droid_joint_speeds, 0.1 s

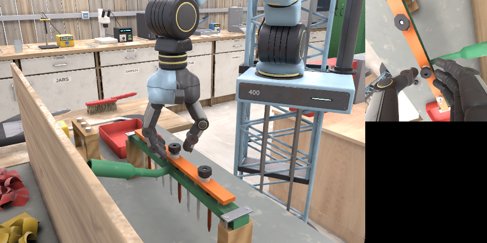R joints 4 23 -14 118 8 39 37, 598 -148 180, 0 0 -100, 49 -87 0, 38, tips 0 -32 176, 30 29 178, 0 30 178, -30 30 178. Torso joints 524. Camera 1210 144 495, -85 -38 -36, -40 92 -1

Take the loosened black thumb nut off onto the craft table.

[-0.36, 0.04, -0.43, 0.01, 0.27, 0.03, 1.56, 0.75, 0.000, 0.000, 0.000, 0.000, 0.000, 0.000, 0.000, 0.000, 0.000, 0.000, 0.000, 0.000, 0.000]
